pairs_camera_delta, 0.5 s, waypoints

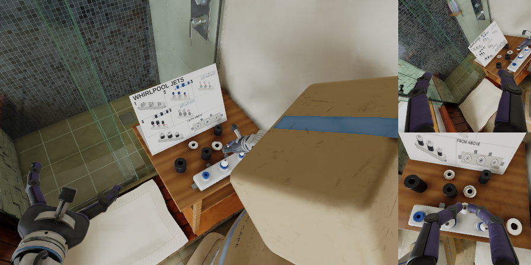R 121 55 1061, -38 9 92, 78 -50 37, 7, tips 0 -11 146, 0 12 146. L -231 91 479, -13 -44 89, 89 35 30, 126, tips 0 75 146, 0 -74 147. Base. Camera 1036, 3 -57 -82

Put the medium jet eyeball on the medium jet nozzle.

R: position x=-72 y=+60 z=-61 rotation rx=+0.6 ry=-12.1 rz=-17.6 grip=-7 thumb thumb_x=+0 thumb_y=+11 thumb_z=-5 index index_x=+0 index_y=-15 index_z=-7 | L: rotation rx=+0.0 ry=+0.0 rz=+0.1 | base forward=+0 left=+0 turn_left=+0.0
